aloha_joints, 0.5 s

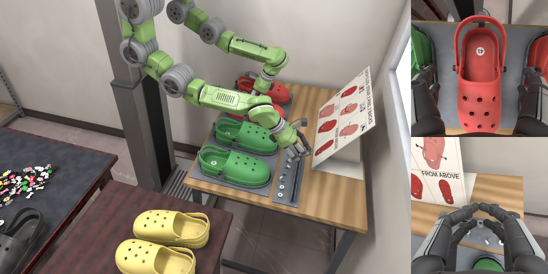R joints 7 -14 61 44 36 -62 82, 656 -203 142, 65 19 -74, 21 -98 -6, 0, tips 18 -7 146, 18 6 146, -18 15 147, -18 -12 146. L joints -10 -19 75 30 52 -132 -30, 394 126 84, -34 -1 -94, -2 100 0, 126, tips 19 84 140, 18 -84 140, -18 -84 140, -18 84 141. Torso joints 787. Base. Camera 615 -1040 898, -28 70 -66, 94 35 -3
[-0.172, -0.339, 1.307, 0.515, 0.913, -2.306, -0.526, 1.00, 0.019, 0.084, 0.140, 0.018, -0.084, 0.140, -0.018, -0.084, 0.140, -0.018, 0.084, 0.141, 0.127, -0.238, 1.062, 0.772, 0.636, -1.078, 1.435, 0.00, 0.018, -0.007, 0.146, 0.018, 0.006, 0.146, -0.018, 0.015, 0.147, -0.018, -0.012, 0.146, 0.787, 0.000, 0.000, 0.000]

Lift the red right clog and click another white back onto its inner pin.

[-0.172, -0.283, 1.175, 0.528, 0.839, -2.194, -0.603, 1.00, 0.019, 0.084, 0.140, 0.018, -0.084, 0.140, -0.018, -0.084, 0.140, -0.018, 0.084, 0.141, 0.127, -0.239, 1.062, 0.772, 0.636, -1.078, 1.434, 0.00, 0.018, -0.005, 0.145, 0.018, 0.004, 0.144, -0.018, 0.009, 0.145, -0.018, -0.007, 0.145, 0.787, 0.000, 0.000, 0.000]
